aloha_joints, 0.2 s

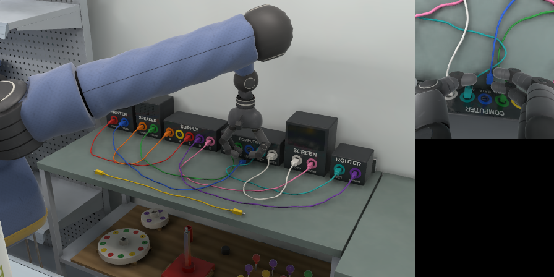R joints 109 36 -123 94 -67 14 39, 831 -269 45, 0 1 -100, -30 95 0, 28, tips 0 -26 158, 15 24 160, -15 24 160. Torso joints 675. Base. Camera -396 -1181 824, 68 60 -42, 65 -76 -2
[1.903, 0.627, -2.149, 1.638, -1.170, 0.236, 0.674, 0.18, 0.000, -0.026, 0.158, 0.015, 0.024, 0.160, -0.015, 0.024, 0.160, 0.675, 0.000, 0.000, 0.000]

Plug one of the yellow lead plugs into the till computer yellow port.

[1.933, 0.652, -2.130, 1.667, -1.206, 0.248, 0.726, 0.13, 0.000, -0.020, 0.156, 0.015, 0.019, 0.158, -0.015, 0.019, 0.158, 0.675, 0.000, 0.000, 0.000]
